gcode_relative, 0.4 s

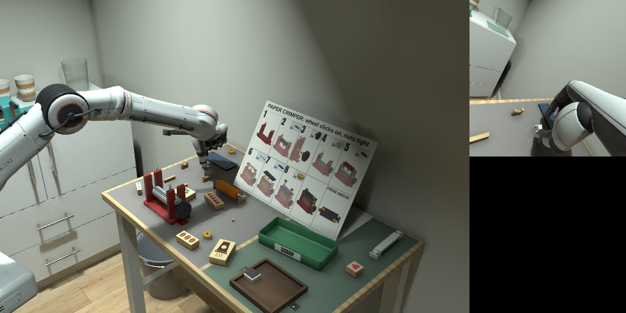R 875 -104 53, 21 12 -97, 84 48 24, 18, tips 22 39 177, 22 94 178, 9 61 105, -14 57 94, -30 56 84. Base. Camera -276 -1000 831, 73 49 -47, 55 -83 0

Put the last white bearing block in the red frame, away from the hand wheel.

G91 G1 X-0.1 Y1.0 Z-0.9 A-10.9 B-2.7 C12.2 S17.7
